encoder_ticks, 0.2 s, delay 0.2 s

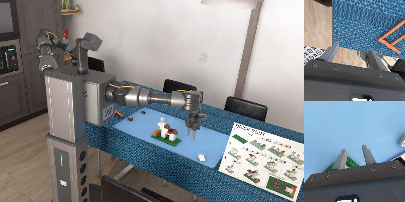R joints 115 81 -130 96 -75 3 -37, 379 -612 66, -1 1 -100, -63 -77 0, 44. L joints -48 136 40 121 -60 16 149, 450 350 188, 0 0 -100, -17 -99 0, 85. Torso joints 671. Base. Camera -1214 -963 1025, 84 34 -41, 40 -91 7
3361,2967,563,3136,1200,2079,1628,44,1507,3600,2504,3427,1364,2234,3745,85,671,0,0,2048

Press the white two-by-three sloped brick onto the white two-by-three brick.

3371,3101,601,3097,1145,2030,1065,44,1508,3601,2504,3426,1364,2235,3745,85,670,0,0,2048
